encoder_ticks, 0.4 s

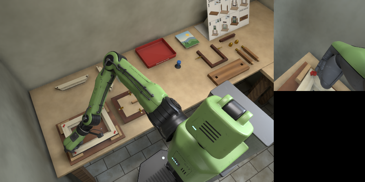R joints -38 88 118 -24 81, 445 -381 885, 26 -3 -97, 96 13 25, 0, tips 21 44 81, 17 47 124, 6 43 74, -10 40 66. Torso joints 690. Base. Camera 357 50 1922, -31 -45 -84, -82 57 1
1611,3052,3387,1770,2975,0,21,44,81,17,47,124,6,43,74,-10,40,66,690,0,0,2048

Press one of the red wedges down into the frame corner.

1610,3054,3348,1858,2974,0,21,44,81,17,47,125,7,43,75,-10,40,66,690,0,0,2048
